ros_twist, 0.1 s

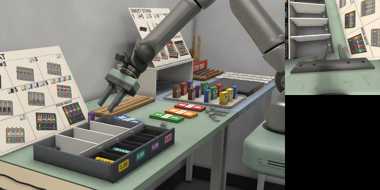R 581 258 90, 27 62 -74, 96 -11 26, 35. Base. Camera -153 1290 415, 49 -84 -22, -86 -50 2

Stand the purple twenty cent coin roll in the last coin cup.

twist: {linear: {x: 0.078, y: -0.012, z: -0.003}, angular: {x: 0.43, y: 0.16, z: -0.51}}
gripper: {position: 0.035}
cmd_vel: {linear: {x: 0.000, y: 0.000}, angular: {z: 0.00}}
